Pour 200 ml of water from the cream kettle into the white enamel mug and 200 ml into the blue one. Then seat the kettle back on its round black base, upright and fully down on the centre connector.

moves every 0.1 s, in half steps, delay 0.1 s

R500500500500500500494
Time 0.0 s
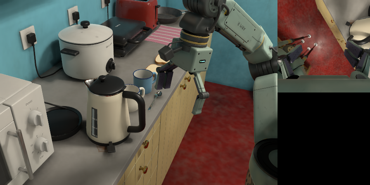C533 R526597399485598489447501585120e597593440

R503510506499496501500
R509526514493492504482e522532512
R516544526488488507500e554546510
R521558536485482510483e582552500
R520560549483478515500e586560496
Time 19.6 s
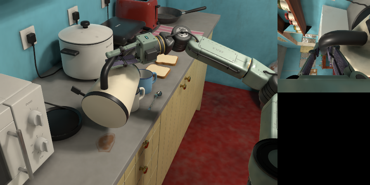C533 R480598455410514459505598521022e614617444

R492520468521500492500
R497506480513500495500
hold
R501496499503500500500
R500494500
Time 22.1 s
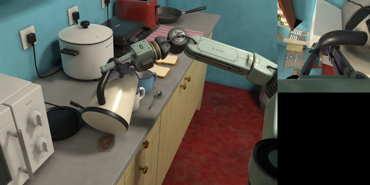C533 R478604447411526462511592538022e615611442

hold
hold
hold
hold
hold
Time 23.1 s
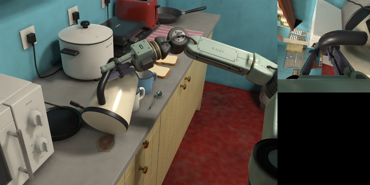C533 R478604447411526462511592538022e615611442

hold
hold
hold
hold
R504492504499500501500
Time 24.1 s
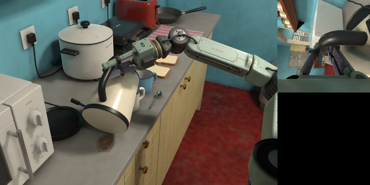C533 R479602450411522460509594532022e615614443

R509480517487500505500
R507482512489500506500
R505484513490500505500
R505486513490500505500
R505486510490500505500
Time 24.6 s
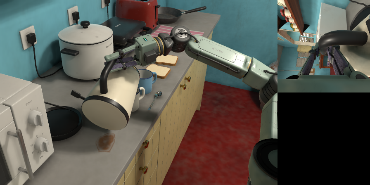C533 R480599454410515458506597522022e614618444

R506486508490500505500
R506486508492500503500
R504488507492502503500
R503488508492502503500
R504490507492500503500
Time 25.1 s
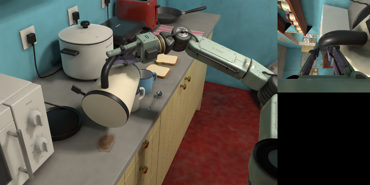C533 R481597457410510458503599516022e613620445

R506490508492498503500
R503488508493500504500
R503488508493502504500
R504490507492500503500
R504492504
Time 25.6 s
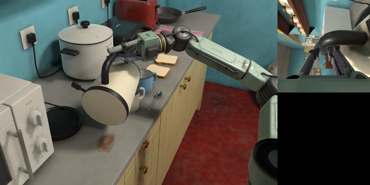C533 R482595459410506457501599511022e613621445

R501496499499500501500
R494508478510500498500
R489520459522500494500
R487528449528500491500
R489528454527500489500
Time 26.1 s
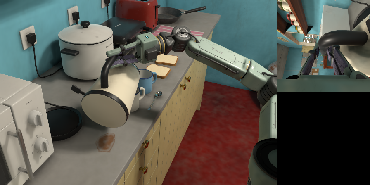C533 R480598456410512458504598519022e614619445

R492522465521500492500
R495510479513500495500
hold
hold
R501494499501498501500
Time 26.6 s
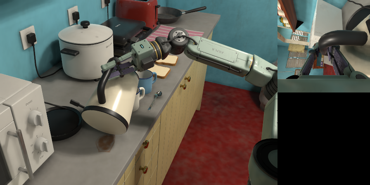C533 R478603448411524461510593535022e615613443

hold
hold
hold
hold
hold
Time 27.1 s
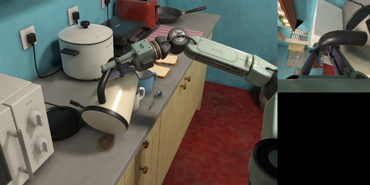C533 R478603448411524461510593536022e615613443

hold
hold
R503496500500500500500
hold
hold
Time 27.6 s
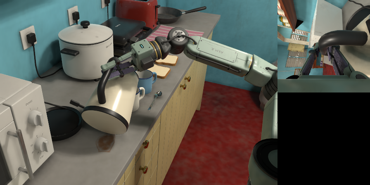C533 R478603448411525461510593536022e615613443

hold
hold
hold
hold
hold
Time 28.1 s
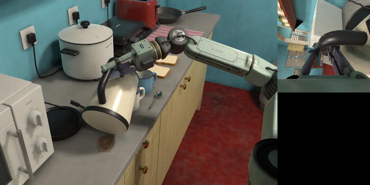C533 R478603448411525461510593536022e615613443

hold
hold
hold
hold
hold
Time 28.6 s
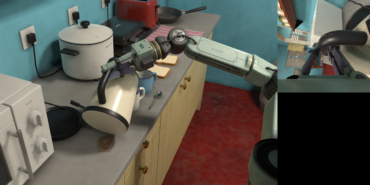C533 R478603448411525461510593536022e615613443

hold
hold
hold
hold
hold
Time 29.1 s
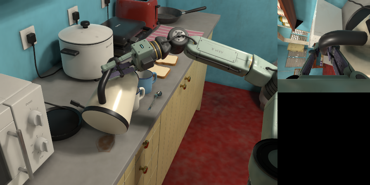C533 R478603448411525461510593536022e615613443

hold
hold
hold
hold
hold
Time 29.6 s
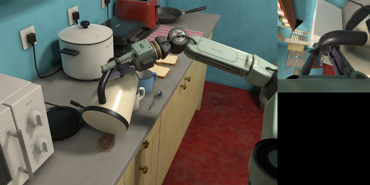C533 R478603448411525461510593536022e615613443

hold
hold
hold
hold
hold
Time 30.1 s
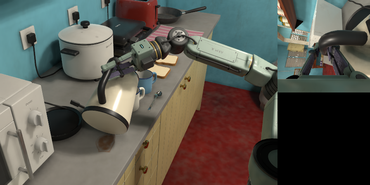C533 R478603448411525461510593536022e615613443

hold
hold
hold
hold
hold
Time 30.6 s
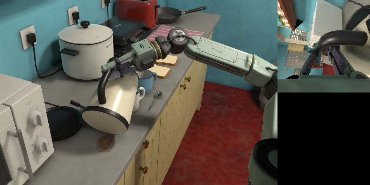C533 R478603448411525461510593536022e615613443

hold
hold
hold
hold
hold
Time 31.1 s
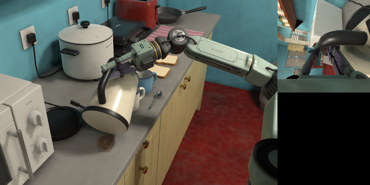C533 R478603448411525461510593536022e615613443

hold
hold
hold
hold
hold
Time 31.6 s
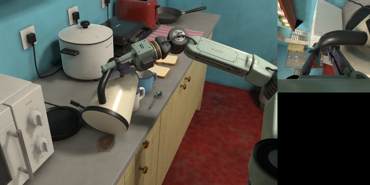C533 R478603448411525461510593536022e615613443

hold
hold
hold
hold
hold
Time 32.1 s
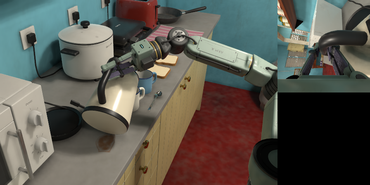C533 R478603448411525461510593536022e615613443

hold
hold
hold
hold
hold
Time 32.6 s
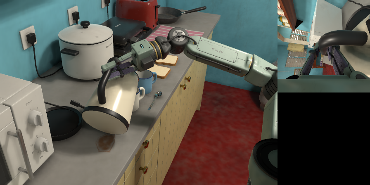C533 R478603448411525461510593536022e615613443

R498492496504502498500
R496488493508502497500
R489486495513504498500
R483486501514506497500e490458490
R472488509517510494500
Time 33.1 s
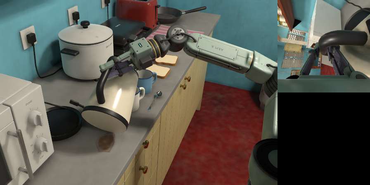C533 R476602447411529464513590541022e614609442

R465486519518514492500e470450491
R456480541517520494500e460466498
R454474561513526495500e455484507
R460466580507530498500e456496511
R475462589503532500500e464504512
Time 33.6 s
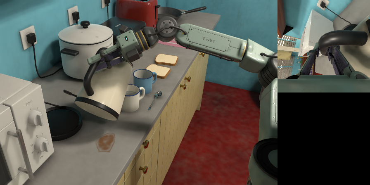C533 R466599456410539483526582550022e605599441

R490460598500532503500e473502508
R506460596499530504500e485504505
R523462590495528509500e499508504
R532466580489524512500
R536480564486518515500
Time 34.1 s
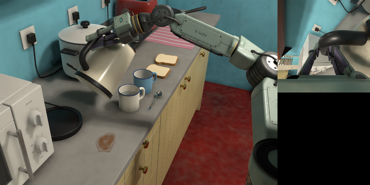C533 R464591480407537507537584540022e599600443

R536494553488514513500
R529508536492508512500
R520514519493504510500
R513514509493502507500
R509508505
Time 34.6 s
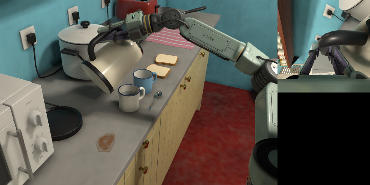C533 R471591493405526514529592528022e605607444

R504500501499500501500
hold
hold
R503494497
hold
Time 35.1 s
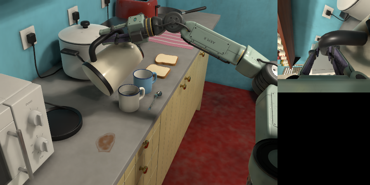C533 R472593494404526514529592526022e606609445

hold
hold
hold
hold
R503494500500500503500
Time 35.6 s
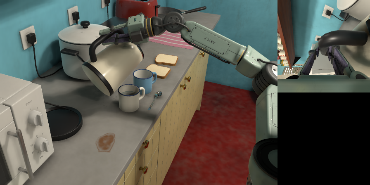C533 R472593494404526514529592526022e606609445

hold
hold
hold
hold
hold
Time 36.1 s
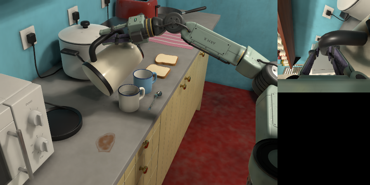C533 R472593494404525514528593526022e606609445

hold
hold
hold
hold
hold
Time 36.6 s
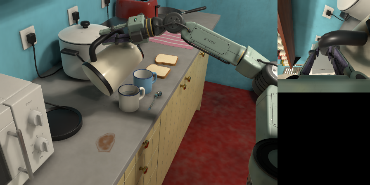C533 R472593494404525514528593526022e606609445

hold
hold
hold
hold
hold
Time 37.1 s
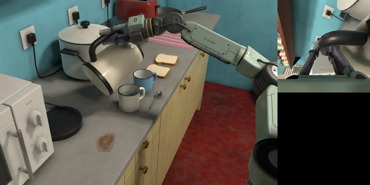C533 R472593494404525514528593526022e606609445

hold
hold
hold
hold
hold
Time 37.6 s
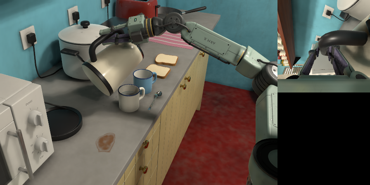C533 R472593494404525514528593526022e606609445

hold
hold
hold
hold
hold
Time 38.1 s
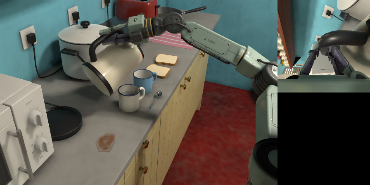C533 R472593494404525514528593526022e606609445

hold
hold
hold
hold
hold
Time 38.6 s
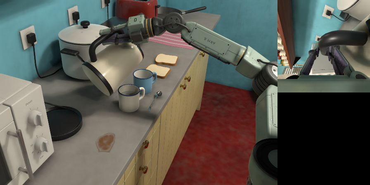C533 R472593494404525514528593526022e606609445

hold
hold
hold
hold
hold
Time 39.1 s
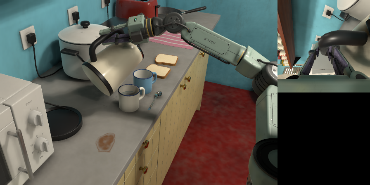C533 R472593494404525514528593526022e606609445

hold
hold
hold
hold
hold
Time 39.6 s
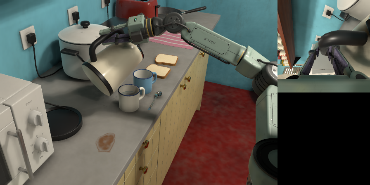C533 R472593494404525514528593526022e606609445

hold
hold
hold
hold
hold
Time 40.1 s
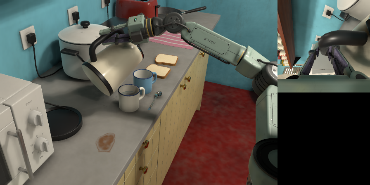C533 R472593494404525514528593526022e606609445

hold
hold
hold
hold
hold
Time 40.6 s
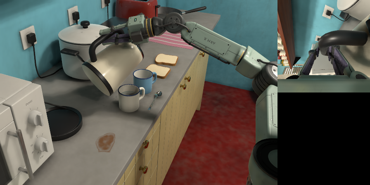C533 R472593494404525514528593526022e606609445

hold
R507494501497500503500
R511496505496500507500
R516496509493500510500
R516494509492500512500
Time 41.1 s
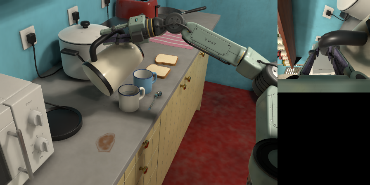C533 R473594495404523514526593524022e607611445

R517492511489500512500
R516492509492500512500
R514492511493500510500
R512492508493500510500
R513492507492500509500
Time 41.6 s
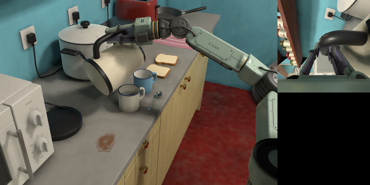C533 R477594498402516512518597517022e609618446

R511494505493500507500
R510496507495502509500
R509496505495502509500
R510496504493500507500
R510494504495498506500
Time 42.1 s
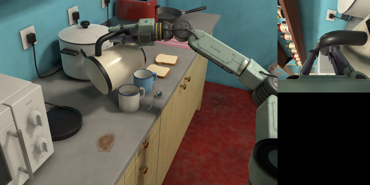C533 R479594500401510512512599512022e610622446

R509494505496500507500
R507494504496500507500
R510494504495500509500
R510494504495500509500
R509494505496500507500
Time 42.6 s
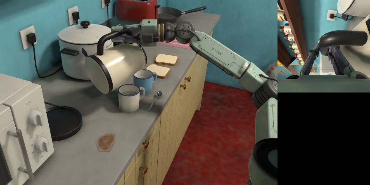C533 R482594501401507511508599509022e611626447

R507494504495500506500
R509492505493500507500
R509492505495500509500
R509492505496500507500
R509492505495500509500
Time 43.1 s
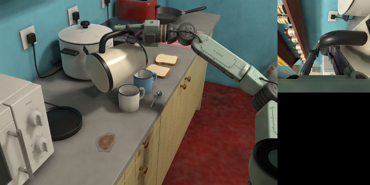C533 R483594503401503511503600505022e611629447

R510490504493500507500
R509490505493500507500
R509490505495500509500
R509490505495500509500
R509490505495500509500
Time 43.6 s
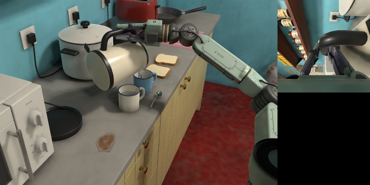C533 R485593505401499511499600502022e611631447

R510490504495502509500
R510490504495500509500
R507490504495500506500
R506492503496500504500
hold
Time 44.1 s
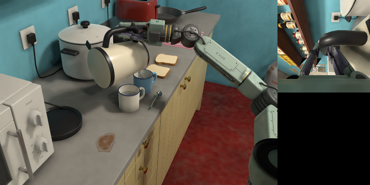C533 R488592506401495511495600498022e612634447

hold
hold
hold
hold
hold
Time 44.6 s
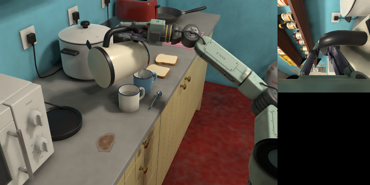C533 R488592506401495512495600498022e612634447

hold
hold
hold
hold
hold
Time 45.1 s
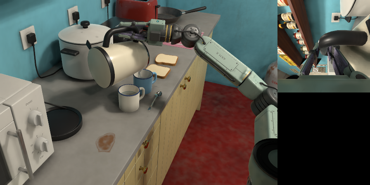C533 R488592506401495512495600498022e612634447

hold
hold
hold
hold
hold
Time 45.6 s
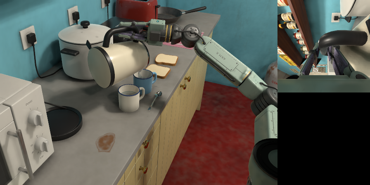C533 R488592506401495512495600498022e612634447

hold
hold
hold
R497496497499500501500
R483502484507500493500
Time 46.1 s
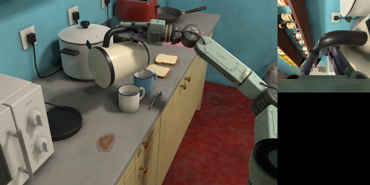C533 R488592506401495512495600498022e612634447

R465508470515500484500
R459504462519500480500
R462496464518500478500
R474492475512500484500
R483492484508500491500
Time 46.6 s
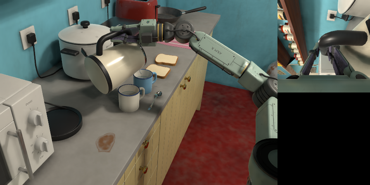C533 R480594500401510512511599512022e610622446

R493496493503500497500
R498494496
R501494499500500500500
hold
hold
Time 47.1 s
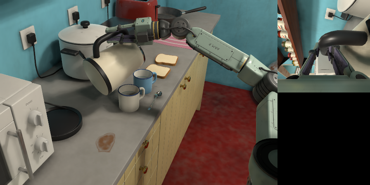C533 R477593498402515513517597516022e609617446

hold
hold
hold
hold
hold
